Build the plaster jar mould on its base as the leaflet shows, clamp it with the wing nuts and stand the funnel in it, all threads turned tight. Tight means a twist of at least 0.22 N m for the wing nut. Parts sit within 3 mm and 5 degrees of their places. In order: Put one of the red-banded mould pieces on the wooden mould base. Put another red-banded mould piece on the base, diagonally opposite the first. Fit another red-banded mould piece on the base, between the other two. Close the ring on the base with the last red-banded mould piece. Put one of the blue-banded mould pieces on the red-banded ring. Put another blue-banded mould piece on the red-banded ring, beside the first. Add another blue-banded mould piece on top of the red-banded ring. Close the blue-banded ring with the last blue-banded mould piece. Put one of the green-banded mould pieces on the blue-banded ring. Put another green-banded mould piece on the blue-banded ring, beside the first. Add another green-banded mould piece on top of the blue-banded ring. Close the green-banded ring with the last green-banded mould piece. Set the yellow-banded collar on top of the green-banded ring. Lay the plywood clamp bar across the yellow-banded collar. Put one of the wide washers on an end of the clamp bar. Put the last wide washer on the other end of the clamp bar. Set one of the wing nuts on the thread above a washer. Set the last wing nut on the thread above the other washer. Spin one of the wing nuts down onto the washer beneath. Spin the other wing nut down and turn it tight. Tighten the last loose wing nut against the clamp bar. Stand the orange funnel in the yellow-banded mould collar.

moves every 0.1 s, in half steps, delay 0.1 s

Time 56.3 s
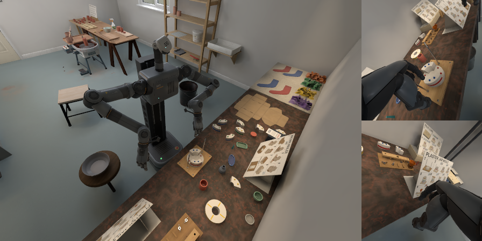C546 R449728370500600500490500401031t517514623i526578625m506543575r487540567e374638424 L535728441500600500482500598031t517486623i526421625m506456575r487460566e577683544

B500500474
R496500500 L499500498 B500500460
L497500497 B500500449
R496500500 B500500440
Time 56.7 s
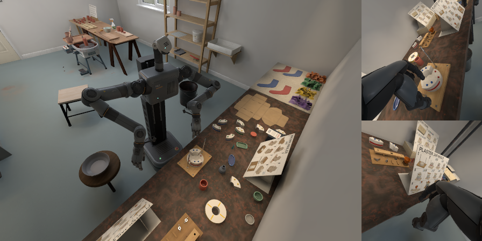C546 R438728371500600500483500401031t517514623i526578625m506543575r487540567e368638430 L529728436500600500489500599031t517486623i526421625m506456575r487460566e578683535

B500500434
B500500429
B500500425
R498500501 B500500424
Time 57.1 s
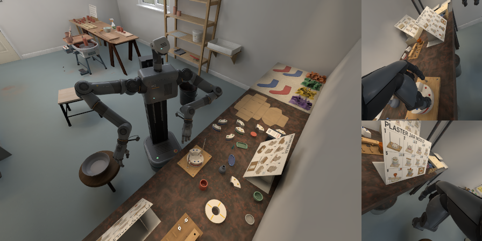C546 R408728377500600500464500407031t517514623i526578625m506543575r487540567e351638449 L510728422500600500509500600031t517486623i526421625m506456575r487460566e577684511

L497498500 B500500426
B500500431
L501500501 B500500437
B500500446
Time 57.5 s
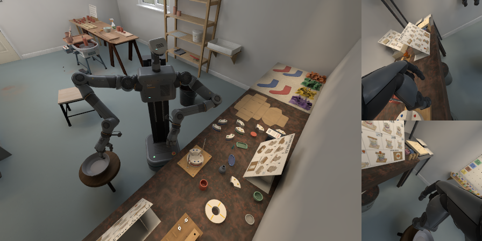C546 R376728391500600500444500417031t517514623i526578625m506543575r487540567e336638474 L485728412500600500531500595031t517486623i526421625m506456575r487460566e571684483

R503498500 B500500457
B500500469
L503500499 B500500482
R503500499 B501500493
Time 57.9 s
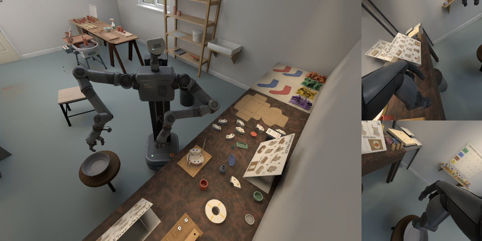C546 R358728404500600500433500426031t517514623i526578625m506543575r487540567e330638491 L469728409500600500543500590031t517486623i526421625m506456575r487460566e564684468

R504500498 L504500500 B507500495
B517500488
B527500478
R497504493 L495504492 B536499468
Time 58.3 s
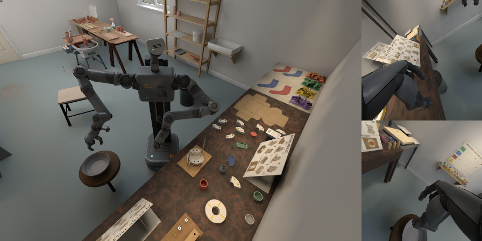C546 R355727403500600500431500428031t517514623i526578625m506543575r487540567e329638490 L467727406500600499546501589031t517486623i526421625m506456575r487460566e563683462

B545498460
B553498455
R498502499 B558498454
B562497450
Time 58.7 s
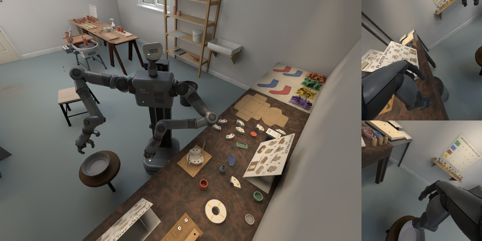C546 R344727397500600500424500435031t517514623i526578625m506543575r487540567e326638486 L455727389500600500554501584031t517486623i526421625m506456575r487460566e554684430

B565497445
B567496445
B566497447
B564497449
